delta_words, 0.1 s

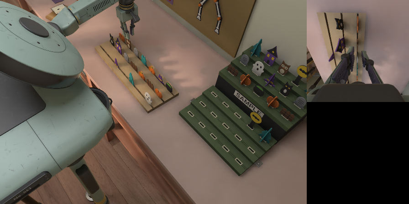R -111 878 998, 0 100 -1, 81 0 59, 20. Base. Camera 1800, 0 83 56, 100 -1 0

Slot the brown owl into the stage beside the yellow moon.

R left 7 down 15 away 6 tipaway 0
